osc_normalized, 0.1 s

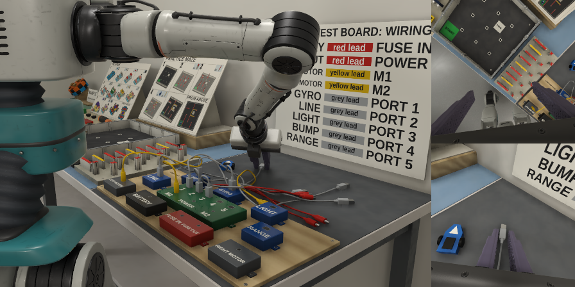R 399 -531 18, 70 -17 -69, -24 -97 0, 21. L 439 -43 330, 0 0 -100, 0 -100 0, 128. Base. Camera -709 -447 364, 97 4 -25, 4 -100 0

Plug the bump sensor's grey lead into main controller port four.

[0.000, 0.000, 0.000, 0.000, 0.000, 0.000, 1.00, 0.000, 0.000, 0.000, 0.000, 0.000, 0.000, -1.00, 0.000, 0.000, 0.000]
